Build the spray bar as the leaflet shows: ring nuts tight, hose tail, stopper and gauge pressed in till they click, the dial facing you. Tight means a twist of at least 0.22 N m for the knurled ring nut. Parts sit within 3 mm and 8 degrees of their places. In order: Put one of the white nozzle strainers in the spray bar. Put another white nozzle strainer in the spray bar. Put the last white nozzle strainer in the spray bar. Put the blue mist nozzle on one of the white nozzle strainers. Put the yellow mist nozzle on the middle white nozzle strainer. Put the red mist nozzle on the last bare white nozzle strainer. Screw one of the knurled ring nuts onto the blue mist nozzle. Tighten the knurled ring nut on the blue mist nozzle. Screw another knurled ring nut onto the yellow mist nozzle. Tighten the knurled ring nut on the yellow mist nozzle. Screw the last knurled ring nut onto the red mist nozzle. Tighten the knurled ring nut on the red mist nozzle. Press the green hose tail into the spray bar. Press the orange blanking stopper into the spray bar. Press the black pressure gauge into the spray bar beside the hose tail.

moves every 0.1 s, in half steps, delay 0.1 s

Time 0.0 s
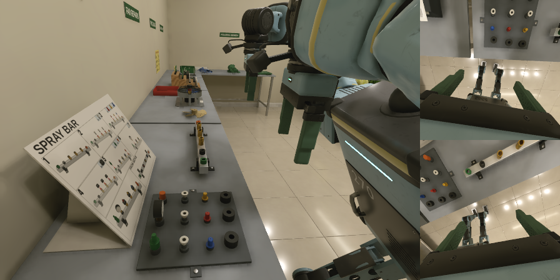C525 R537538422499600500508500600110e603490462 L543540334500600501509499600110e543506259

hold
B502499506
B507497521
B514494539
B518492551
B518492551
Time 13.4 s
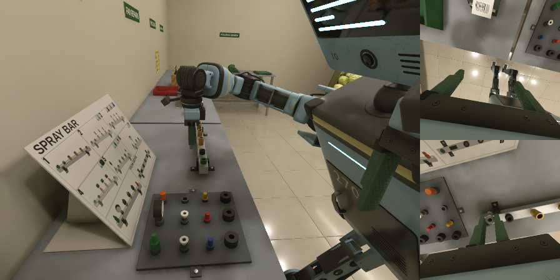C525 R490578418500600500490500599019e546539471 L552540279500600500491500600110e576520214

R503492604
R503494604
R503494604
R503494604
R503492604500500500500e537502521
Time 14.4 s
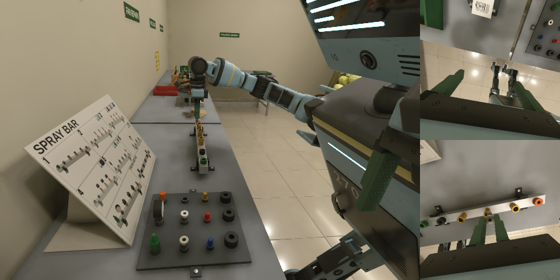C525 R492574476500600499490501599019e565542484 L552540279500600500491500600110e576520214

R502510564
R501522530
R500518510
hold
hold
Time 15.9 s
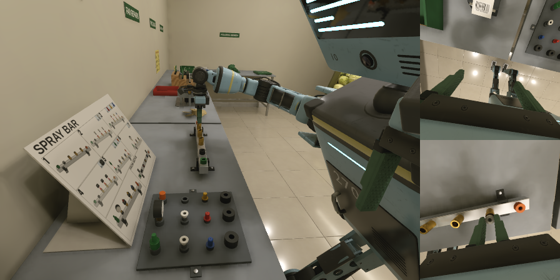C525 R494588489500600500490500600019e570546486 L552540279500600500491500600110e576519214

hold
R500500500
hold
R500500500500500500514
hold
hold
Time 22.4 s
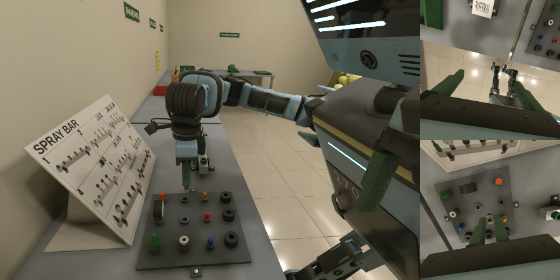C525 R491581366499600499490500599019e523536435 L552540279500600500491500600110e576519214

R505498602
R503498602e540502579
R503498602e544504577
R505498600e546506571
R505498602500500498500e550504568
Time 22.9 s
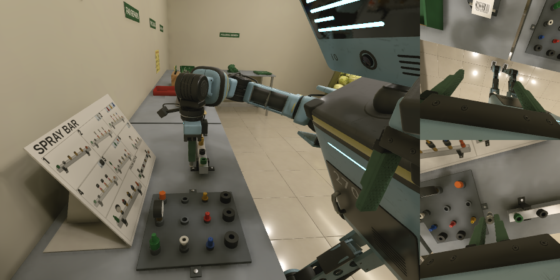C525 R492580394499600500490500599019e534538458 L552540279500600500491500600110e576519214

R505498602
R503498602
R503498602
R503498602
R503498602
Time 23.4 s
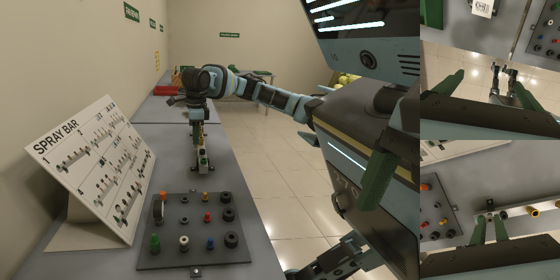C525 R494579422500600499490501599019e549541473 L552540279500600500491500600110e576519214

R503498602
R505498602
R503498602e547504527
R503498602e543500523
R503498598e539504521
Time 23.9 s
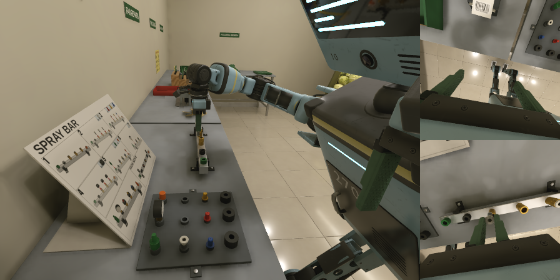C525 R495579451500600500490500599019e562543482 L552540279500600500491500600110e576519214

R503498590e532504515
R502498572
R501498548
R501500524
hold
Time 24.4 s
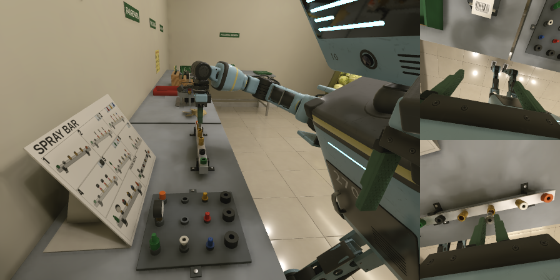C525 R496579468500600500490500599019e568544485 L552540279500600500491500600110e576519214

hold
hold
R500512498
R500524498
R500528500
R500528500
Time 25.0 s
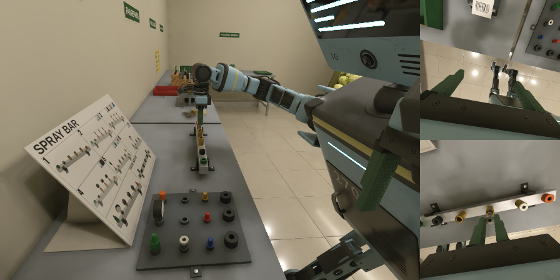C525 R496582468500600500490500599019e568545485 L552540279500600500491500600110e576519214

R500530500
R500528500
R500518500
hold
hold
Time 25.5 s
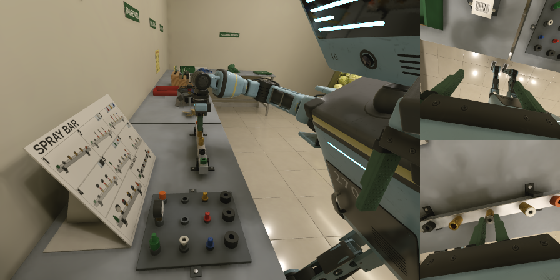C525 R496588468500600500490500599019e569546486 L552540279500600500491500600110e576519214

R500500500500500500514
hold
hold
hold
R500496500
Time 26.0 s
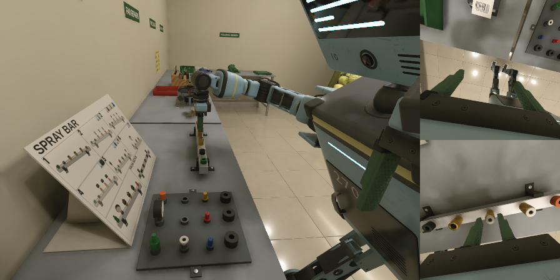C525 R496588468500600500490500599033e569546486 L552540279500600500491500600110e576519214

R500478494
R498458484
R499450452
R498456420
R497472400e463484479
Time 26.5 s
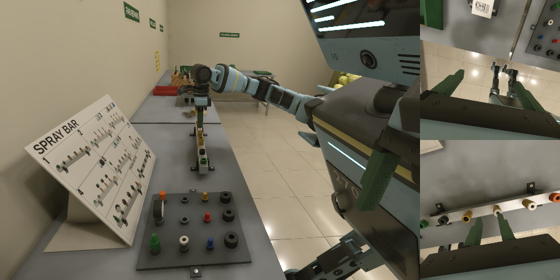C525 R496578458500600500490500600033e565544484 L552540279500600500491500600110e576519214

R497494392e459486477
R499508390e457492475
R499514392e453494471
R497516392e447496464
R497520390e445494458
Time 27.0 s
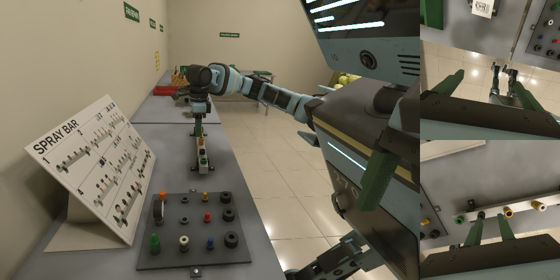C525 R495580427500600500490500599033e552542476 L552540279500600500491500600110e576519214

R499520390
R499518392
R497518392
R497518392e442496434
R497518392e446492430
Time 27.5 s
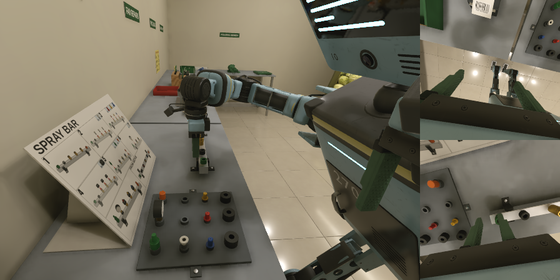C525 R494585397500600500490500599033e536541460 L552540279500600500491500600110e576519214

R497516392
R497518392
R497520390
R497518390
R497516392500500502500e467496407
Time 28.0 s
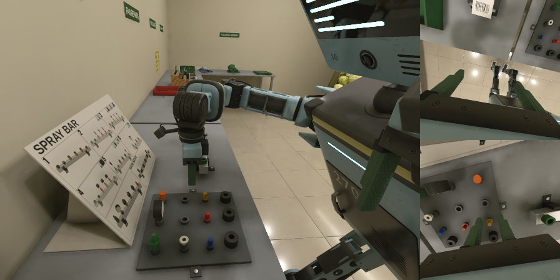C525 R493590367501600500490500599033e523542437 L552540279500600500491500600110e576519214

R497518392
R497518392
R497518394
R497516400
R498512422e498504426
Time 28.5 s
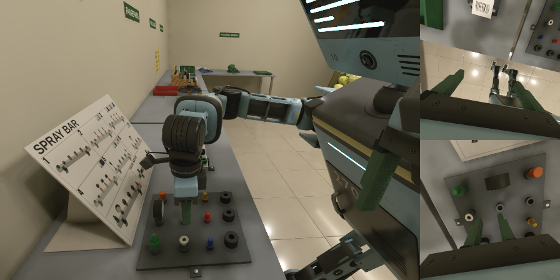C525 R492595337501600500490500600033e517543410 L552540279500600500491500600110e576519214

R500508448e502496450
R499504474e501498472
hold
hold
hold
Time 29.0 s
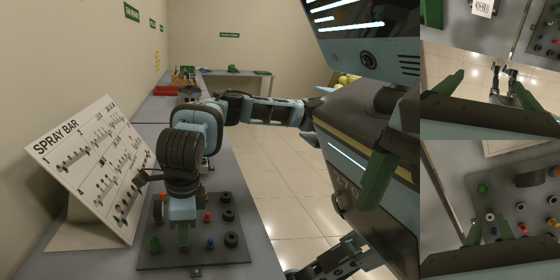C525 R492596330500600500490500600033e517543403 L552540279500600500491500600110e576520214

hold
R502508500
R502516500
R502518500
R500516500
hold
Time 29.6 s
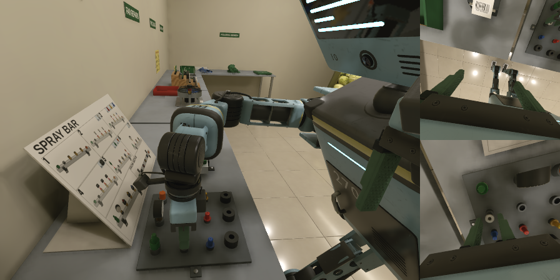C525 R492600330500600500490500599033e517545403 L552540279500600500491500600110e576520214

hold
R500500500500500500496
hold
R500500500500500500496
R500500500500500500496
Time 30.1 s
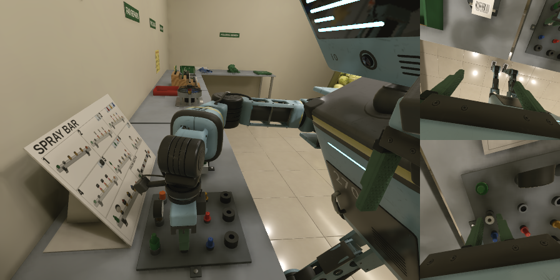C525 R492600330500600500490500600028e517545403 L552540279500600500491500600110e576520214

hold
R500500500500500500496
hold
R500500500500500500496
hold
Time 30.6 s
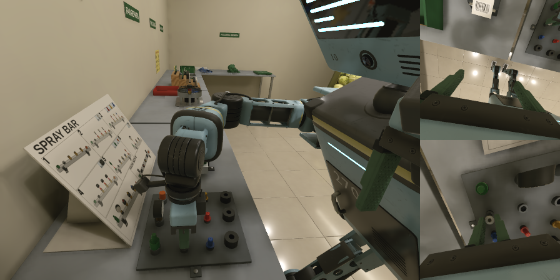C525 R492600330500600500490500600020e517545403 L552540279500600500491500600110e576520214

R500500500500500500496
hold
R500500500500500500496
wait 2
R500478500
R500452502
R499426518
R501416540
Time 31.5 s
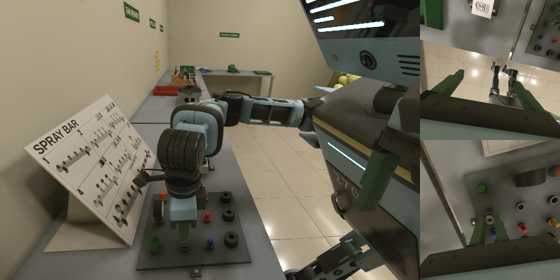C525 R492593331500600500490500599019e517541404 L552540279500600500491500600110e576520214

R504432570e504462564
R505460594e507478586
R505480606e511492596
R505490610e519498603
R505494612e523502597
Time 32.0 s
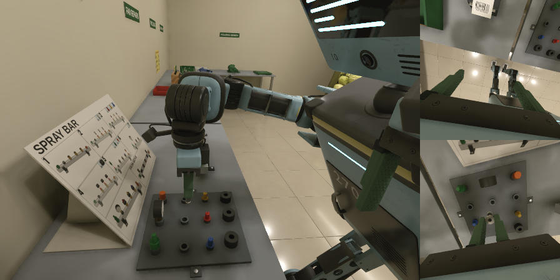C525 R493579353499600499490501599019e521536428 L552540279500600500491500600110e576520214

R505496610e529508595
R505496610e537506593
R505494610e541504587
R505494610e546506581
R505494608e552506580
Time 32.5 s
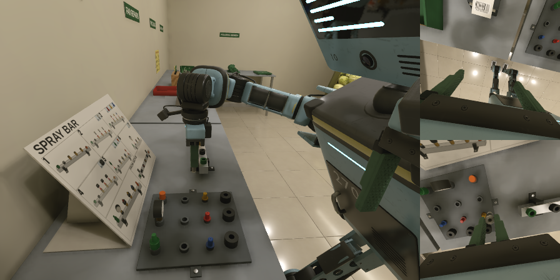C525 R495578384499600500490500599019e531537454 L552540279500600500491500600110e576519214

R505496610500500498500
R503492610
R503494610
R505494610
R505494610
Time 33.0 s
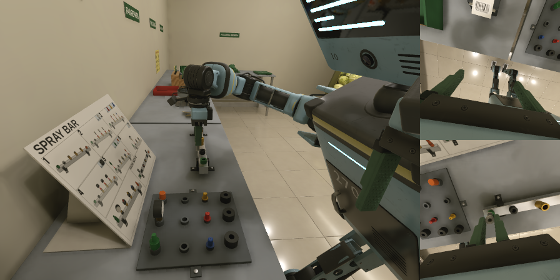C525 R496576415500600499490501599019e547541472 L552540279500600500491500600110e576519214

R503494608e557504542
R503496606e555504538
R503498600e551506532
R502510570
R501522538
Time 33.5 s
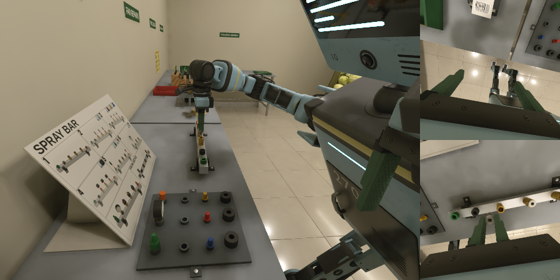C525 R497576443500600499490501600019e561543482 L552540279500600500491500600110e576520214

R500518516
hold
hold
hold
R500510498
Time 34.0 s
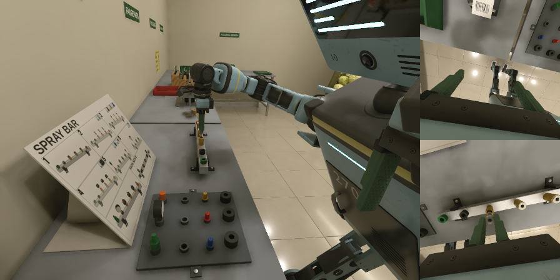C525 R498579447500600500490500599019e563543482 L552540279500600500491500600110e576520214

R502522498
R502530500
R500530500
R500530500
R500528500
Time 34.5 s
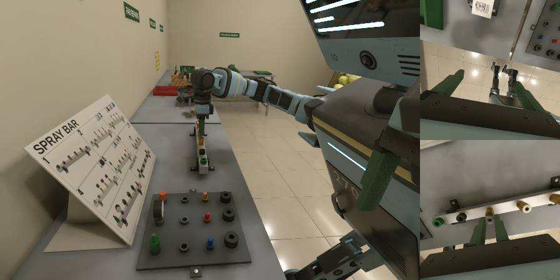C525 R498586446500600500490500599019e564546483 L552540279500600500491500600110e576520214

R500518500
R500506500
hold
hold
R500500500500500500514
hold
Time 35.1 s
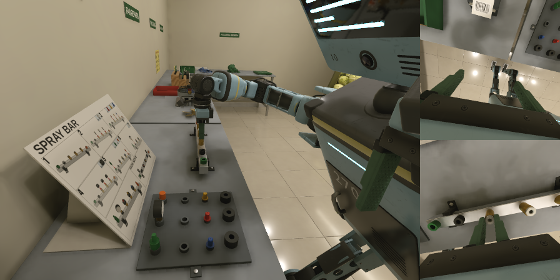C525 R498588446500600500490500599022e564546483 L552540279500600500491500600110e576520214

hold
hold
R500488498
R500468492
R503454472500500500496
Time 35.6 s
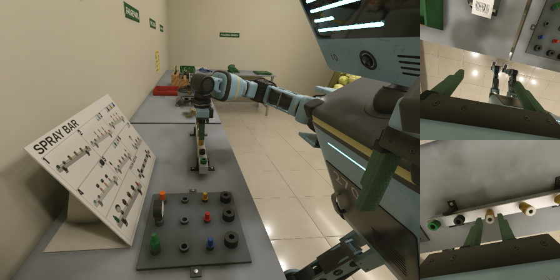C525 R498586446500600500490500600033e563545483 L552540279500600500491500600110e576520214

R506450442
R507460416500500500496
R507478400e455478469
R509496396
R511506394
